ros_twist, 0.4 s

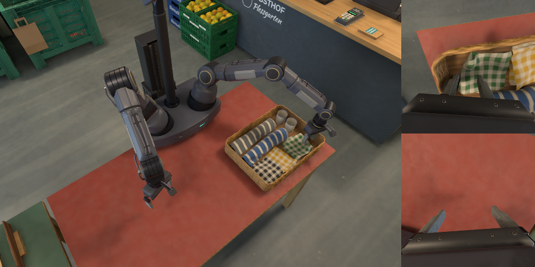R 442 -345 193, 0 0 -100, 34 -94 0, 110. L 580 468 57, -2 -8 -100, -21 -97 9, 43. Base. Camera 907 -464 1216, -48 34 -80, 59 81 -1

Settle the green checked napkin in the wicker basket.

right_twist: {linear: {x: 0.000, y: 0.000, z: 0.000}, angular: {x: 0.00, y: 0.00, z: 0.00}}
right_gripper: {position: 0.110}
left_twist: {linear: {x: 0.003, y: 0.003, z: -0.055}, angular: {x: 0.00, y: 0.00, z: 0.00}}
left_gripper: {position: 0.043}
cmd_vel: {linear: {x: 0.000, y: 0.000}, angular: {z: 0.000}}
